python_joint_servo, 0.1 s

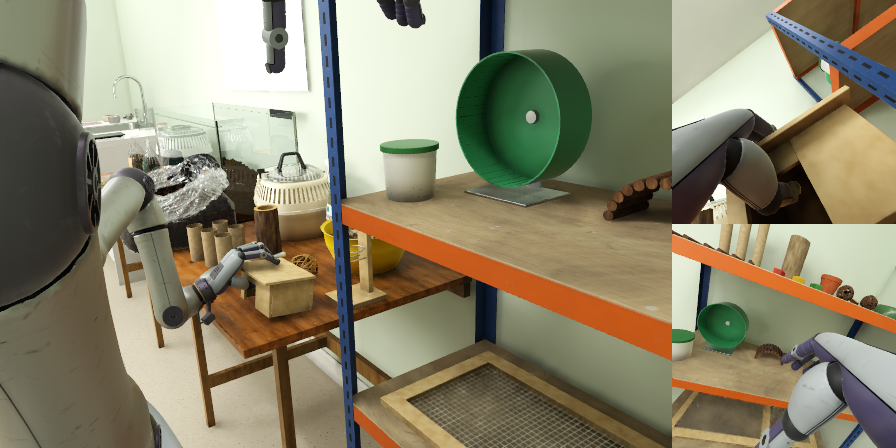R joints -71 -24 103 -59 89 75, 289 -233 1334, 37 23 -90, 91 -28 31, 106, tips 16 -12 136, 28 115 137, 6 116 138, -18 116 134. L joints 49 55 123 -62 -106 -20, 516 461 827, 96 -9 -28, -28 4 -96, 29, tips 16 -28 136, 25 -74 138, 5 -73 138, -14 -75 133. Camera -8 -684 1314, 51 81 -29, 84 -54 -6
right.servo_j([-1.240, -0.415, 1.796, -1.024, 1.552, 1.309])
right.gripper.move(0.106)
right.move_thumb(0.016, -0.012, 0.136)
right.move_index(0.028, 0.115, 0.137)
right.move_middle(0.006, 0.116, 0.138)
right.move_ring(-0.018, 0.116, 0.134)
left.servo_j([0.861, 0.959, 2.148, -1.074, -1.858, -0.343])
left.gripper.move(0.029)
left.move_thumb(0.016, -0.028, 0.136)
left.move_index(0.025, -0.074, 0.138)
left.move_middle(0.005, -0.073, 0.138)
left.move_ring(-0.014, -0.075, 0.133)

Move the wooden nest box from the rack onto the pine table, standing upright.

left.servo_j([0.875, 0.969, 2.146, -1.091, -1.860, -0.349])
left.gripper.move(0.044)
left.move_thumb(0.016, -0.019, 0.136)
left.move_index(0.025, -0.075, 0.138)
left.move_middle(0.005, -0.076, 0.138)
left.move_ring(-0.014, -0.079, 0.133)
